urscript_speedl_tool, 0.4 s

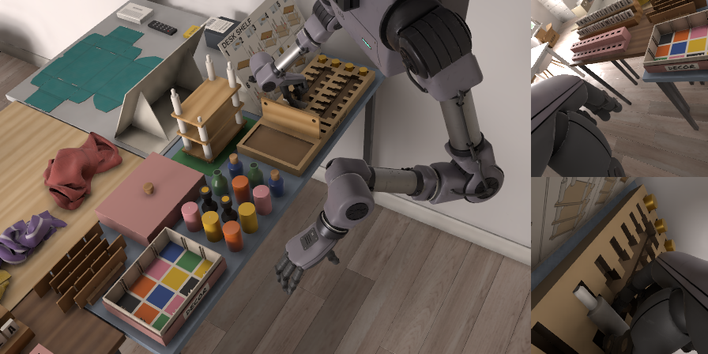R -13 1338 1528, 30 90 -32, 58 10 81, 7, tips 14 31 124, 22 63 125, 5 43 71, -11 40 63, -27 38 56. L -7 1055 671, 8 100 -5, 97 -7 23, 96, tips 15 12 123, 26 -105 124, 5 -106 125, -16 -106 122, -40 -102 103. Base. Camera 1377, -7 75 66, 100 9 0

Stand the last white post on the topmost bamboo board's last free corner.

speedl(in_tool([-0.029, -0.011, -0.071, 0.03, 0.03, -0.03]), a=5) # right
rq_move(255) # right
set_thumb([0.002, 0.003, 0.001]) # right
set_index([0.000, 0.000, 0.000]) # right
set_middle([0.000, 0.000, -0.007]) # right
set_ring([0.000, 0.000, -0.007]) # right
set_little([0.000, 0.000, -0.002]) # right
speedl(in_tool([0.000, 0.000, 0.000, 0.00, 0.00, 0.00]), a=5) # left
rq_move(0) # left
set_thumb([0.000, 0.000, 0.000]) # left
set_index([0.000, 0.000, 0.000]) # left
set_middle([0.000, 0.000, 0.000]) # left
set_ring([0.000, 0.000, 0.000]) # left
set_little([0.000, 0.000, 0.000]) # left
set_base([0.000, 0.000, 0.000])
